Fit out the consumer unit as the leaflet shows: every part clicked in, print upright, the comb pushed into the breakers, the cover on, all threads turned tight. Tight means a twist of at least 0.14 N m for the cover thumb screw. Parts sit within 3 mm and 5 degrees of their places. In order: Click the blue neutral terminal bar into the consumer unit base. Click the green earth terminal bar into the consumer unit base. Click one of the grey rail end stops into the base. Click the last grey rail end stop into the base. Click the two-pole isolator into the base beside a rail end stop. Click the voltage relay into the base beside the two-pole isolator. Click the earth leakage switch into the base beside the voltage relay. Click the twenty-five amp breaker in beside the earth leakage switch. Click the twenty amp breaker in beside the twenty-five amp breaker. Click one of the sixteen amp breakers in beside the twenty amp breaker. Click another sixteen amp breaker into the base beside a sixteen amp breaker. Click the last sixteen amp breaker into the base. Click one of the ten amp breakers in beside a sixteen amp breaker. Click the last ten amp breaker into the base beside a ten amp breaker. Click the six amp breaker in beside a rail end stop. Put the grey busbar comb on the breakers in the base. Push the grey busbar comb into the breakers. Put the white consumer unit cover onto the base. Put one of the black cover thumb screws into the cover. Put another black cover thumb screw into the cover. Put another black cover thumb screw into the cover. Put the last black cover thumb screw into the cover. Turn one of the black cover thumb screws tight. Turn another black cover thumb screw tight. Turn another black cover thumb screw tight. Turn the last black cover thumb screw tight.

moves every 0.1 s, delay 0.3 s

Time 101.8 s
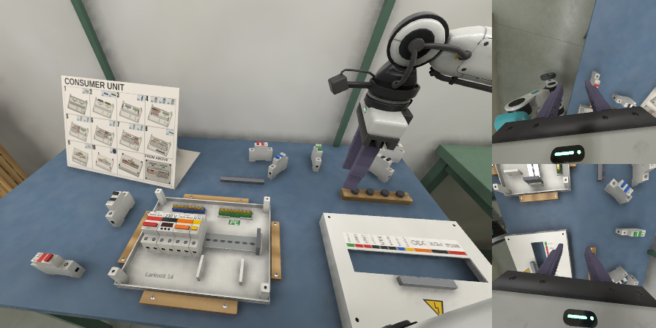C542 R557580330500600499533501594055e619522289 L394579270500600500471500596055e367531203

R465509546501515500500e455496528
R468511542502513500500e457499523
R473512537502512500500
R479512529501510501500
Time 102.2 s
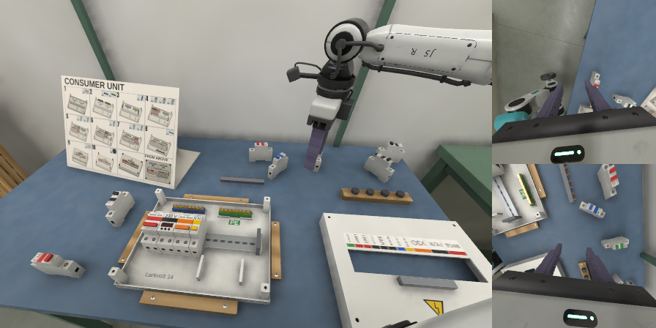C542 R542584350501600498554501584061e600517304 L394579270500600500471500596055e367531203

R485513521501507501500
R491512513502504500500
R496509506
hold
